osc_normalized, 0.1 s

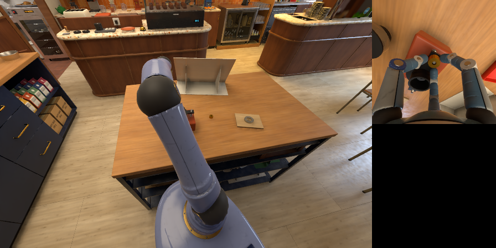R 545 -89 134, 0 1 -100, 93 -38 0, 29, tips 0 -22 146, 20 11 147, -19 11 147. Base. Head -30 48. Camera 8 111 645, 58 -34 -74, -50 -86 0

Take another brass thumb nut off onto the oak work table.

[-0.002, -0.001, 0.004, 0.000, 0.000, 0.000, 0.60, 0.000, 0.000, 0.000, 0.000, 0.000, 0.000, 0.000, 0.000, 0.000, 0.000, 0.000, 0.000, 0.000, 0.000]
